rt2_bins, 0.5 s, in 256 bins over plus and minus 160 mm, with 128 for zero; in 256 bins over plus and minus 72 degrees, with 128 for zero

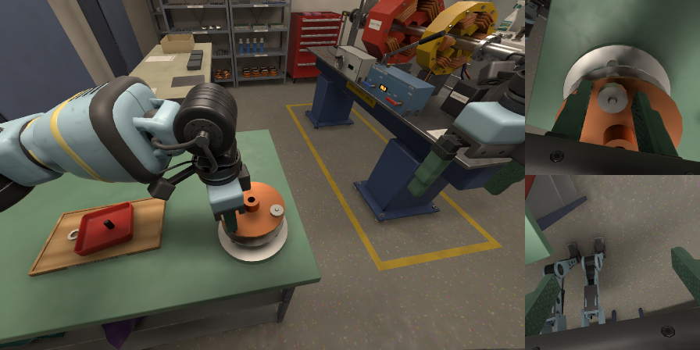R 376 -300 231, -1 0 -100, 0 -100 0, 110. L 410 57 119, 0 0 -100, 95 30 0, 40. Base. Camera 188 -3 450, 71 -2 -70, -3 -100 0

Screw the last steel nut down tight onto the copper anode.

0 128 128 128 128 128 128 0 145 128 150 128 128 179 162 128 128 128
